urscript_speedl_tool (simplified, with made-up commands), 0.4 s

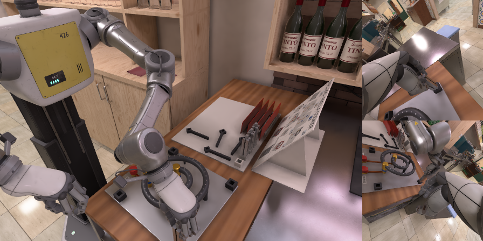R -291 455 311, 0 100 0, 100 0 3, 32, tips 15 27 134, 26 76 135, 7 75 135, -11 43 71. L -32 546 304, -1 100 -1, -75 0 66, 19, tips 16 -32 134, 25 -68 135, 7 -68 135, -11 -47 60. Base. Camera 676, -3 58 82, 100 5 0

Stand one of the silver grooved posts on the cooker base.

right: speedl(in_tool([0.000, 0.000, 0.000, 0.00, 0.00, 0.00]), a=5)
right: rq_move(174)
right: set_thumb([0.000, 0.000, 0.000])
right: set_index([0.000, 0.000, 0.000])
right: set_middle([0.000, 0.000, 0.000])
right: set_ring([0.000, 0.000, 0.000])
left: speedl(in_tool([0.002, -0.003, 0.021, 0.00, 0.00, 0.00]), a=5)
left: rq_move(245)
left: set_thumb([0.000, 0.000, 0.000])
left: set_index([0.000, 0.000, 0.000])
left: set_middle([0.000, 0.000, 0.000])
left: set_ring([0.000, 0.000, 0.000])
set_base([0.000, 0.000, 0.000])
